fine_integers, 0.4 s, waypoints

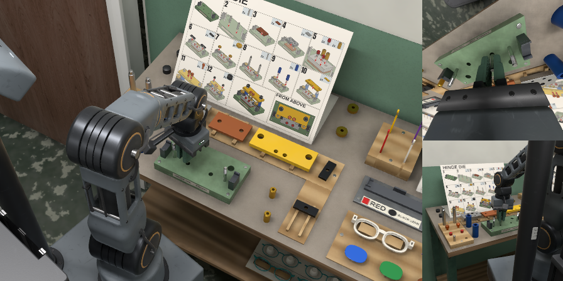R 331 91 68, -1 1 -100, 4 100 1, 9. Base. Camera -248 -487 1152, 47 41 -78, 67 -74 1
33130,9108,6797,-698,-31345,-212,856,0,0,0

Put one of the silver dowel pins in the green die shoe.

33195,9013,6024,-700,-31343,-214,0,21,0,-5
